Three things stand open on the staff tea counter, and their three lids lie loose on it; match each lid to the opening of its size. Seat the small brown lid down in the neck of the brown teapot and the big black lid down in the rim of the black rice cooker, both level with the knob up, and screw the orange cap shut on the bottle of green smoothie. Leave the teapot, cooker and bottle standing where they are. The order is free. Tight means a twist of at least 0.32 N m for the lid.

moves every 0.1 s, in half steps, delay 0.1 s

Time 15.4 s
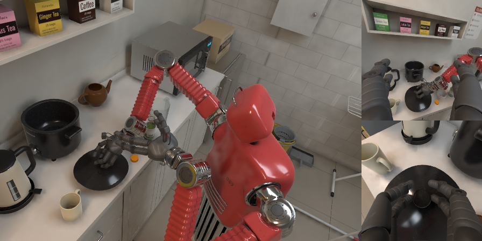C540 R447739452437574476464500593027t518478647i518521647m482527648r482474648e510653533 L492645405431507572571493570126t518574647i518426647m482426647r482574647e533712323

R504390499500502500500m500479493
R504386500m500478492r500522492
R503390501502502499500m500477492r500523492
R500390500m500476492r500524492e538456504
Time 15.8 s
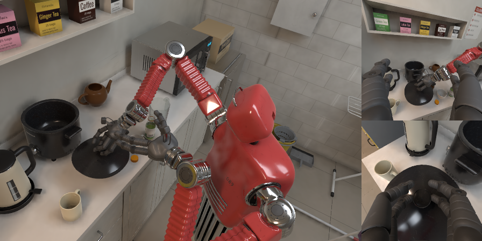C540 R448720452437574476465500594027t518478647i518521647m482527647r482474647e516644534 L492645405431507572571493570126t518574647i518426647m482426647r482574647e533712323

R493390505500502500500m500476491r500524491
R480396514m500475491r500525491
R458420530500502500500m500474490r500526490
R432456545m500473490
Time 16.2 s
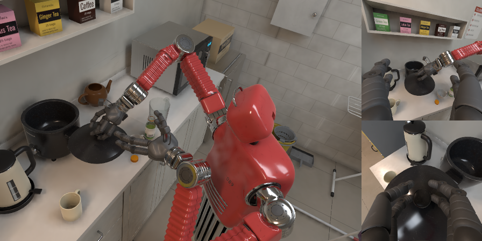C540 R443696455437574477466500594027t518478647i518521647m482527647r482474647e525636535 L492645405431507572571493570126t518574647i518426647m482426647r482574647e533711323

R415486556500502500500r500527490
R409496558m500472489r500528489
R412494559501502502500m500471489
R420494553501502502500m500470488r500529488
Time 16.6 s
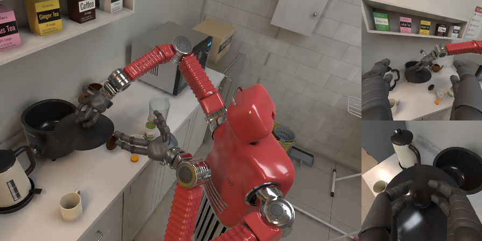C540 R423695467437575478467500595027t518478647i518521647m482526647r482474647e521639535 L492645405431508572571493570126t518574647i518426647m482426647r482574647e533711323

R431494547
R444494538501502502500m500469487r500530488
R459492527m500468487r500531487
R479492517m500468486
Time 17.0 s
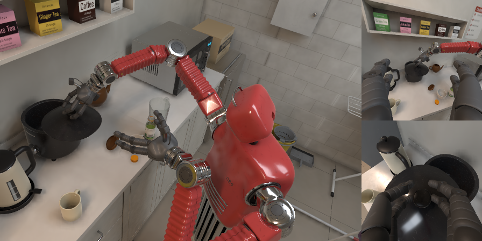C540 R411695475437575479468500595027t518478647i518522647m482526647r482474647e517642533 L492645405431508572571493570126t518574647i518426647m482426647r482574647e533711323

R490494508m500467486r500532487
R498494505m500466486r500532486
Rm500466485r500533486
Rm500465485r500534485
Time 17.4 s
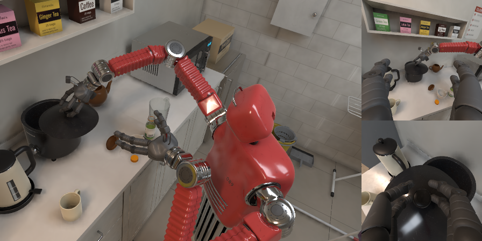C540 R408695477436574479469500595027t518478647i518522647m482526647r482474647e516643532 L492645405431507572571493570126t518574647i518426647m482426647r482574647e533711323

Rm500465484
Rm500464484r500535485
Rm500463483r500535484
Rr500536484
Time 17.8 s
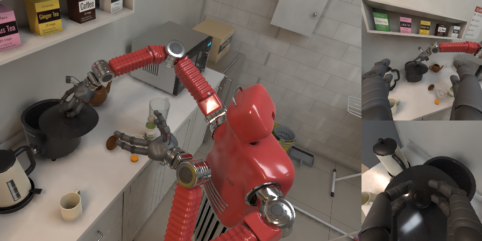C540 R408695477436574479469500595027t518478647i518522647m482526647r482474647e516643532 L492645405431507572571493570126t518574647i518426647m482426647r482574647e533712323

Rm500462482r500536483
Rr500537483
R499494503m500461482r500538482
R491494506
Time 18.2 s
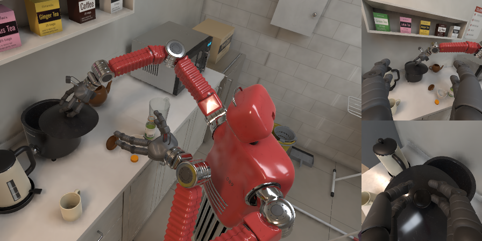C540 R408695477436574479469500595027t518478647i518522647m482526647r482474647e516643532 L492645405431507572571493570126t518574647i518426647m482426647r482574647e533712323

R480494514m500460481
R465494525r500539482
R449496533r500539481
R436496540
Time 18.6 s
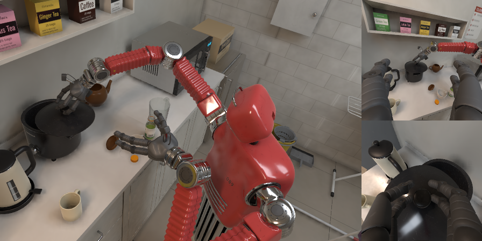C540 R400696482437574479468500595027t518478647i518522647m482526647r482474647e512645530 L492645405431507572571493570126t518574647i518426647m482426647r482574647e533711323

R430494545
R430494545
R437500542
R451508535
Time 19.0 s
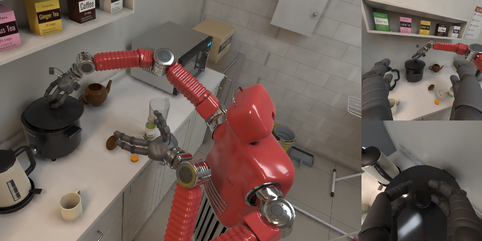C540 R385696491437575479468500595027t518478647i518522647m482526647r482474647e503652522 L492645405431508572571493570126t518574647i518426647m482426647r482574647e533711323

R472514522
R488518509
R501518502
R504520500
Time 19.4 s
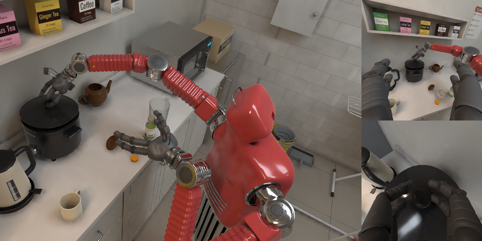C540 R381701494437574479468500595027t518478647i518522647m482526647r482474647e500656520 L492645405431508572571493570126t518574647i518426647m482426647r482574647e533711323

R505520502
R503518503
R503512501
R504510499
